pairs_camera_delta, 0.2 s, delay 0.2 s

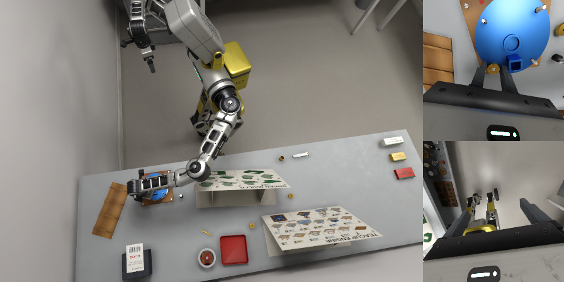R -308 -393 1220, -1 36 93, -40 -86 33, 110. L -328 271 1243, -1 35 94, 97 23 -7, 31. Base. Camera 1329, 2 -36 -93

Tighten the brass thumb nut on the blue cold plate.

R: position x=+0 y=+0 z=+0 rotation rx=-0.1 ry=-0.1 rz=+0.0 | L: position x=+0 y=+0 z=+0 rotation rx=+0.6 ry=-17.2 rz=-46.4 | base forward=+0 left=+0 turn_left=+0.0
